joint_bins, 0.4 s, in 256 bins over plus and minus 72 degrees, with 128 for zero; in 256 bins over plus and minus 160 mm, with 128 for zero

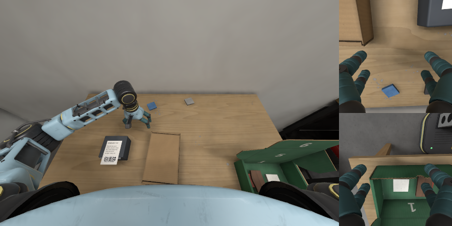R joints 41 147 -106 129 103 -32 -120, 54 -518 976, 0 0 -100, 2 100 0, 92, tips 19 -54 131, 19 54 131, -19 54 131, -19 -54 131. L joints 48 44 -61 114 62 -99 -35, 412 161 974, 0 0 -100, 8 100 0, 92, tips 18 54 131, 19 -54 131, -19 -54 131, -19 54 131. Torso joints 806. Base. Head 0 56. Camera 124 1 1494, 56 0 -83, 0 -100 0

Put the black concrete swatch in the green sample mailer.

128 128 128 128 128 128 128 210 128 128 128 128 128 128 128 128 128 128 128 128 128 128 128 128 128 128 128 211 128 128 128 128 128 128 128 128 128 128 128 128 128 158 175 128 128 128
